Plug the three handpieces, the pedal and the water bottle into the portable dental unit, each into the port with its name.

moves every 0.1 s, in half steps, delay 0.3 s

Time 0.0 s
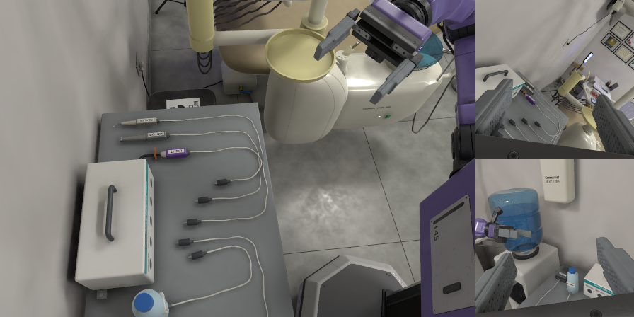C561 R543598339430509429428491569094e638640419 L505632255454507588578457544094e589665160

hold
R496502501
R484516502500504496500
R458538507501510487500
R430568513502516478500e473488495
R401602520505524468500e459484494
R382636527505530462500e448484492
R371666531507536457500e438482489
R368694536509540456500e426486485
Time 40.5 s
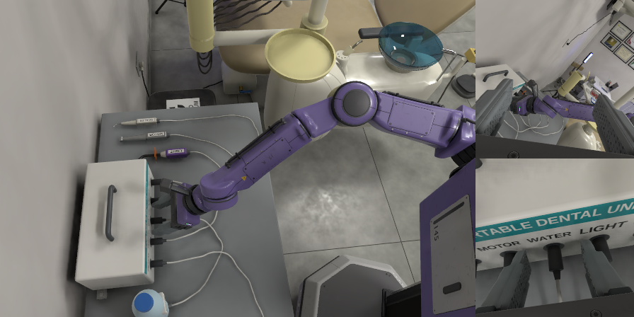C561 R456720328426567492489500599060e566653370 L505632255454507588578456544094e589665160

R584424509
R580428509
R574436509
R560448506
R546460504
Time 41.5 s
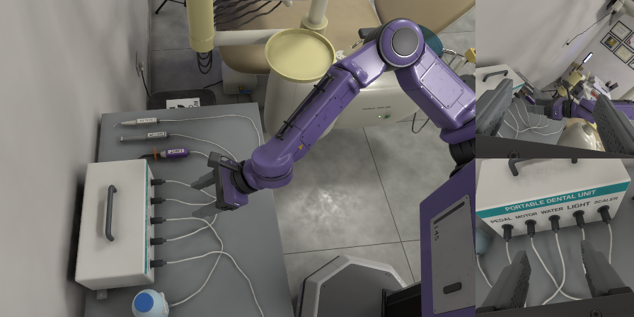C561 R483696330426567492489500599060e583629387 L505632255454507588578457544094e589665160

hold
hold
hold
hold
hold
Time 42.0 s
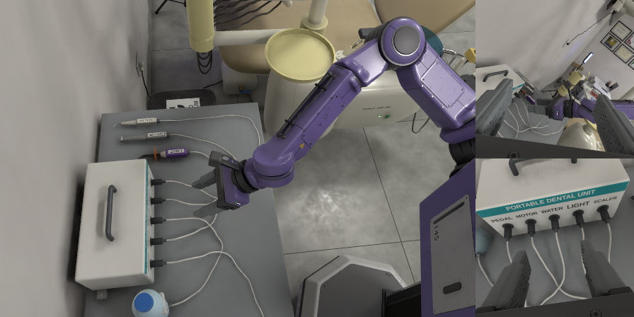C561 R483695331426567492489500599060e583629387 L505632255454507588578457544094e589665160

hold
hold
hold
hold
hold
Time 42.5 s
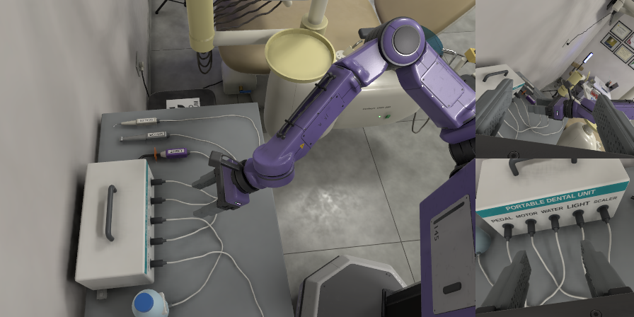C561 R483695331426567492489500599060e583629387 L505632255454507588578457544094e589665160

done
